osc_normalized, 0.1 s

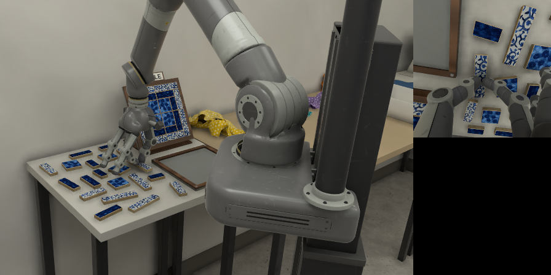R 461 -374 838, 0 -1 -100, 54 84 -1, 2, tips 0 -15 176, 30 111 168, 0 11 178, -30 111 168. Base. Camera 53 917 1482, 14 -91 -39, -98 -17 6

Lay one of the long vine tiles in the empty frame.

[-0.135, -0.040, 0.037, 0.006, 0.001, -0.046, 1.00, 0.000, 0.000, 0.000, 0.000, -0.007, 0.006, 0.000, 0.000, 0.000, 0.000, -0.007, 0.006, 0.000, 0.000, 0.000]
